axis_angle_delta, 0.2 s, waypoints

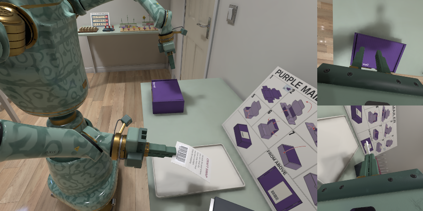R 491 -443 135, 98 -8 -18, 18 -6 98, 0. L 571 51 180, 23 0 -97, -3 -100 0, 30. Base. Camera 432 -745 505, 7 81 -58, 100 -9 -1

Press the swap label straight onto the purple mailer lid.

right position: -0.1 5.4 0.2; rotation: 0.00 0.02 1.00 2.8; gripper: 0.0
left position: 0.1 -0.1 -0.1
base: 0.0 0.0 0.0
